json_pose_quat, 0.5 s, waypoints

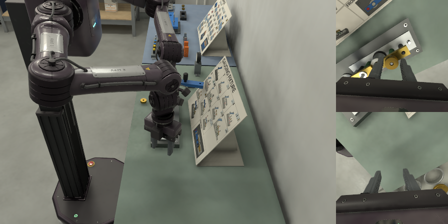R 405 -383 1047, 0 0 -100, 87 -49 0, 50. L 411 -119 976, -1 0 -100, -59 -81 0, 38. Base. Camera 421 -1049 1754, 0 77 -64, 100 2 3
{"right": {"position": [0.405, -0.383, 1.047], "rotation": [0.002, 0.863, 0.505, 0.000], "gripper": 0.050}, "left": {"position": [0.411, -0.119, 0.976], "rotation": [0.001, 0.951, -0.308, -0.002], "gripper": 0.038}, "base": [0.000, 0.000, 0.000]}

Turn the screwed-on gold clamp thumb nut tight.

{"right": {"position": [0.405, -0.384, 1.047]}, "left": {"position": [0.411, -0.118, 0.976], "rotation": [0.002, 0.963, 0.269, -0.003]}}
